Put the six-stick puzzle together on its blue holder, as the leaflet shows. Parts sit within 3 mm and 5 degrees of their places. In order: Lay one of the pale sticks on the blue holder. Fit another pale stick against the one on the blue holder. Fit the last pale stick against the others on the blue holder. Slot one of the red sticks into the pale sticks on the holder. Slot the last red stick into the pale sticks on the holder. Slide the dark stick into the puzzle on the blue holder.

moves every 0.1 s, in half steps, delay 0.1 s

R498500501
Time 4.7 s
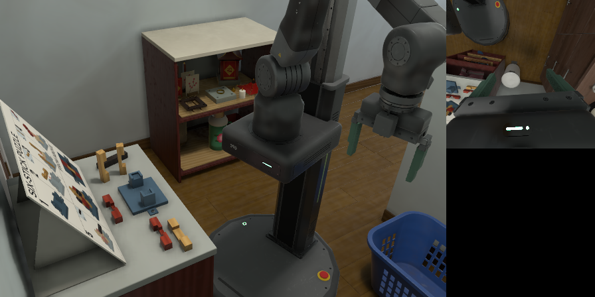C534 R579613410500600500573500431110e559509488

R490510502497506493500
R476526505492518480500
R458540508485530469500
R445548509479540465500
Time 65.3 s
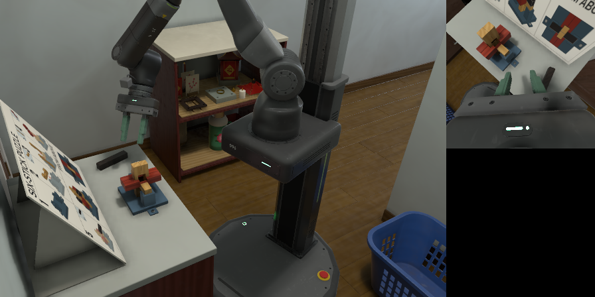C534 R439659498483579442404500528039e483524519

R475542556475546512500
R478544552477544514500
R478542548481540512500
R484530535487530510500
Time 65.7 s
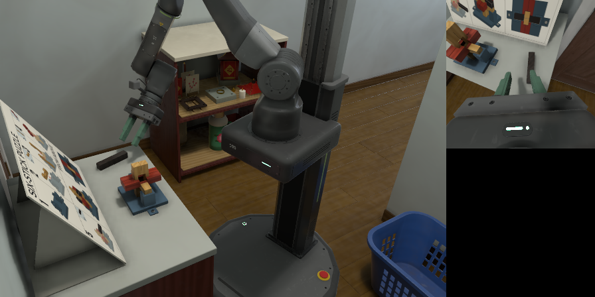C534 R433668510455565439419500559039e473534538

R491518521492518507500
R497508510498508505500
R501502502499504503500
hold
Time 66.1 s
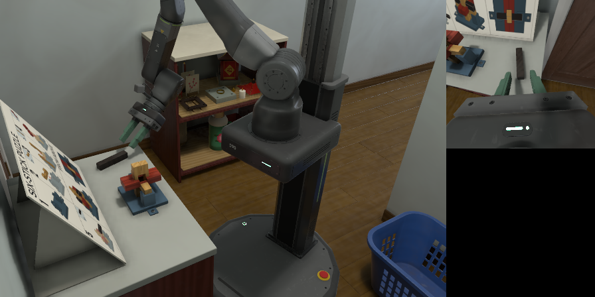C534 R431672515445560442427500569039e469542548

hold
hold
hold
R501498497
hold
R501500497
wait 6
R495510493
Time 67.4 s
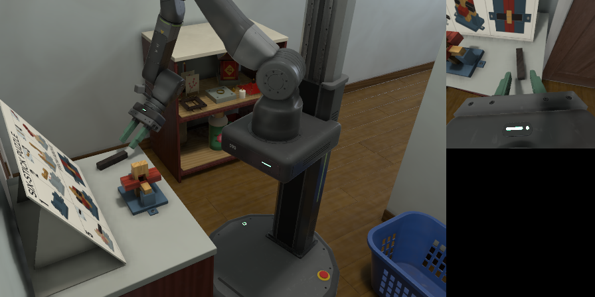C534 R431672514445560442428500569039e469542548

R490522487
R487528484
R487526484
R490522487
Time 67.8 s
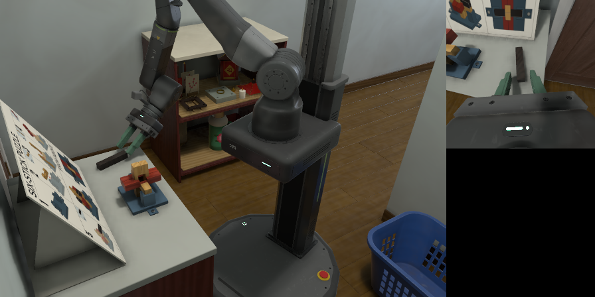C534 R428677512445560442428500569039e465546547

R494516491
R498508496
R499500498
hold
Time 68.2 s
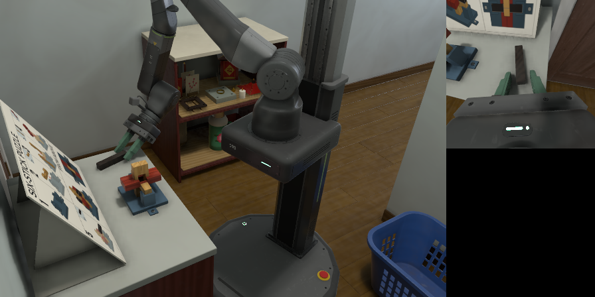C534 R427680510445560442428500569039e461550546

R502498499500500500460
hold
hold
hold
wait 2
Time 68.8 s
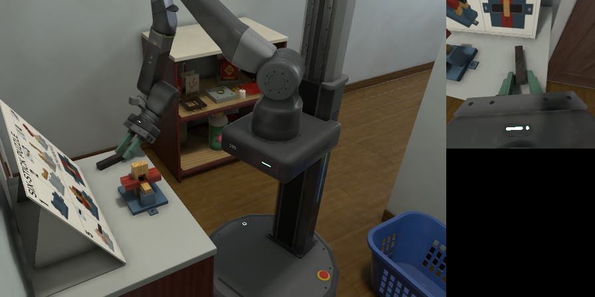C534 R427680510445560442428500569019e462550546

hold
hold
R503476497500494500500
R504454494500486500500
R507448486500470500500
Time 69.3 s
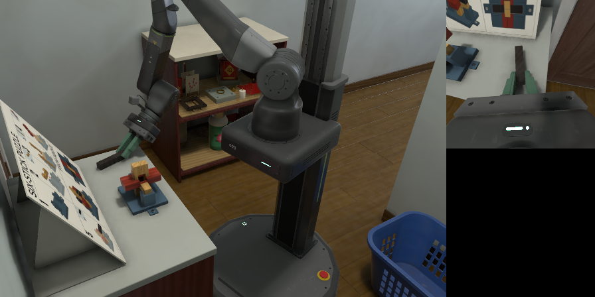C534 R427678510446560441426500568018e463548546

R509454479500456500500
R510458477500450500500
R512458478500448500500
R516462476500446500500
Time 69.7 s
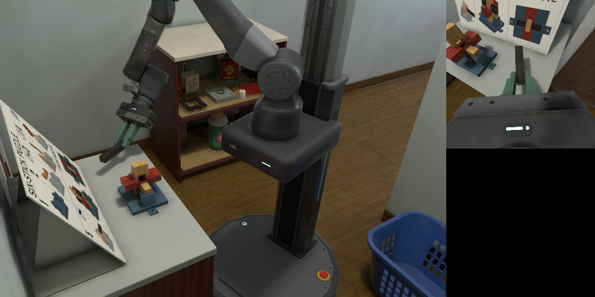C534 R429667506465560428410500543018e468540539

R516466476500446500500
R516474470500448500500
R518484465500448500500
R519496462500448500500
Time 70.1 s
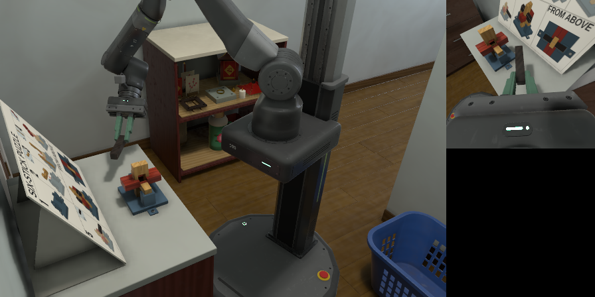C534 R432660501497560420400500503018e468538532

R516504461500448500500
R515512463498452501500
R514514471498458501500
R511512480500468500500
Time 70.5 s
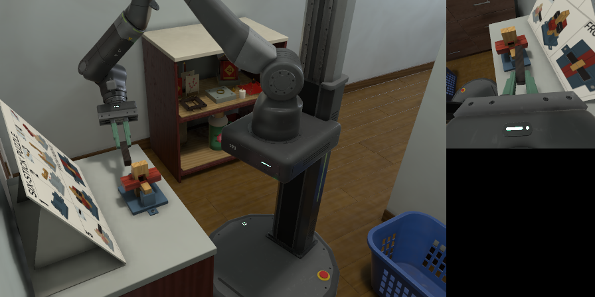C534 R435661492529560425407500464018e462543523

R507506486500482500500
R504502494500492500500
hold
hold
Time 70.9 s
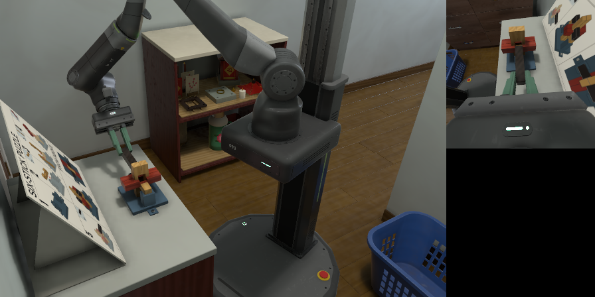C534 R437663489541560431414500449018e459547518

hold
hold
hold
R504498500
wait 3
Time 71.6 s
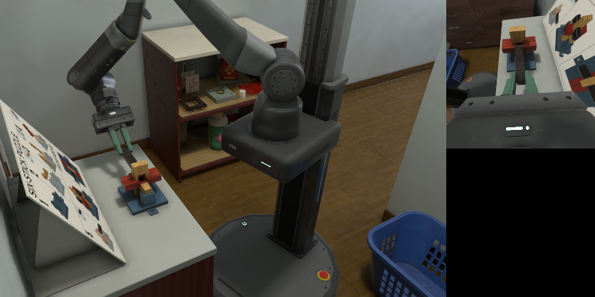C534 R437663489541560431414500449018e459547518

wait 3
R507504495
R511508489
R511506485
R511500485
R511498485
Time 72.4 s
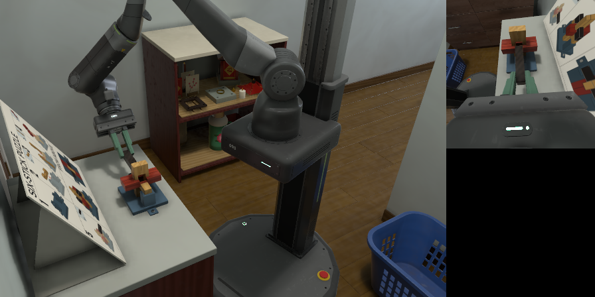C534 R438664487541560431414500449018e459547516

R513498484
R515498479
R517498474
R522498469
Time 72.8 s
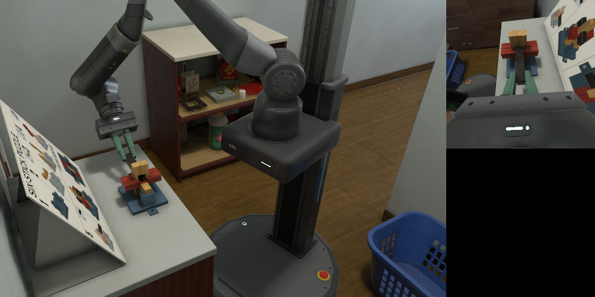C534 R440664483541560431414500449018e460546514

R524498464
R522498465
R520500470498500501500
R514498477
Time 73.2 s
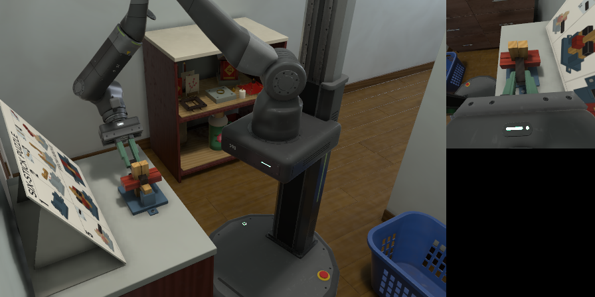C534 R445664476541560431414500449018e461544509

R511498485
hold
R504498498
hold
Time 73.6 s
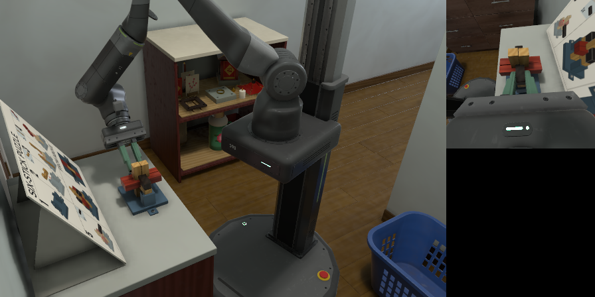C534 R447664472541559431414500449018e462544507

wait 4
R503500501500500500512
hold
R502498499
hold
hold
hold
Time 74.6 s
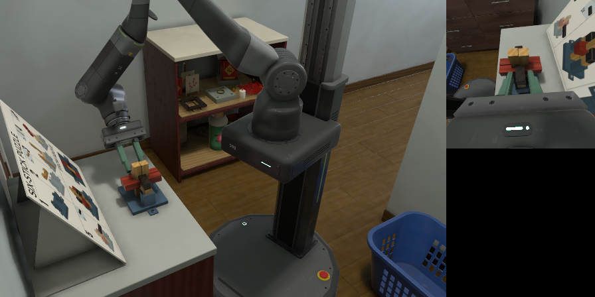C534 R447664472541559431414500449030e462544507

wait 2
R497482510
R490464519
R489450526
R487444527500500500540
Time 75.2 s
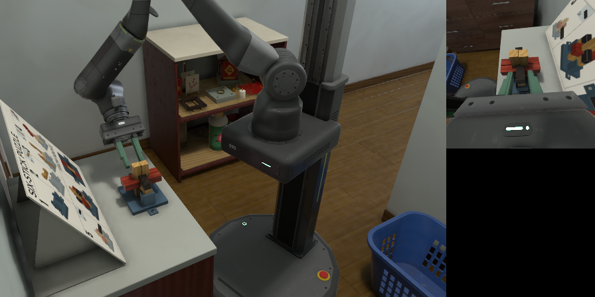C534 R446661474541559431414500449030e464541508

R486438529
R486436529
R487438527
R488446522500500500500
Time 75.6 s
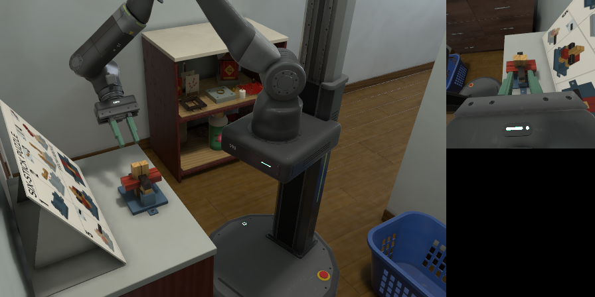C534 R442647481540560431414500449038e470534513

R492462516
R496478510
R502490504
hold
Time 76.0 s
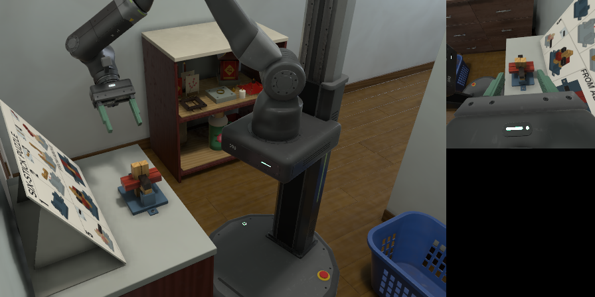C534 R440639485540560431414500449070e474530515

hold
R502498499
hold
hold
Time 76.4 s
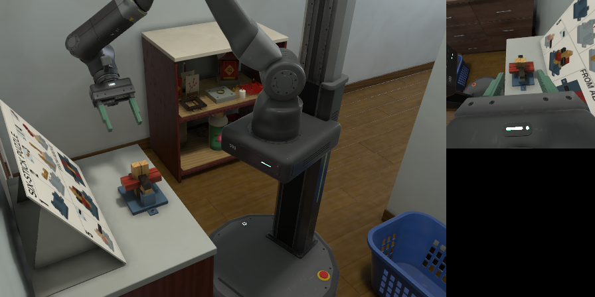C534 R440638485541560431414500449070e475530515

hold
hold
hold
hold
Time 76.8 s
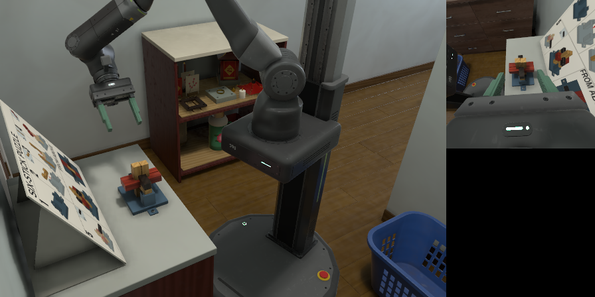C534 R440638485541559431414500449070e475530515

hold
hold
hold
hold
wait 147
done
